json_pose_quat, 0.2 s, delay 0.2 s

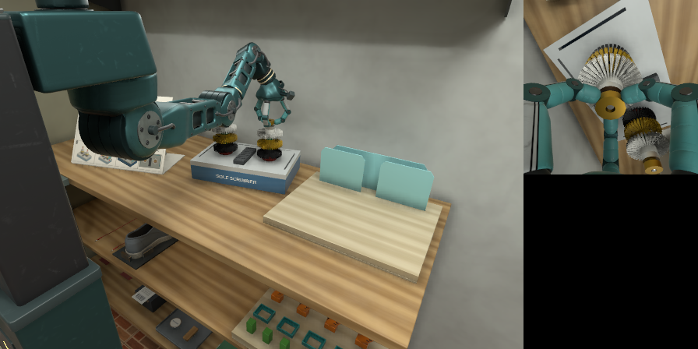R 691 107 1007, -1 0 -100, -75 67 1, 28, tips 0 -22 135, 19 11 135, -20 12 136. Base. Camera -215 -488 1366, 73 51 -45, 57 -82 0
{"arm": {"position": [0.691, 0.107, 1.007], "rotation": [0.002, 0.409, -0.913, -0.002], "gripper": 0.028, "thumb": [0.000, -0.022, 0.135], "index": [0.019, 0.011, 0.135], "middle": [-0.020, 0.012, 0.136]}, "base": [0.000, 0.000, 0.000]}

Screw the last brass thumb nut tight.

{"arm": {"position": [0.691, 0.107, 1.008], "rotation": [0.000, 0.282, -0.960, 0.001], "gripper": 0.027, "thumb": [0.000, -0.023, 0.135], "index": [0.020, 0.011, 0.135], "middle": [-0.021, 0.012, 0.136]}}
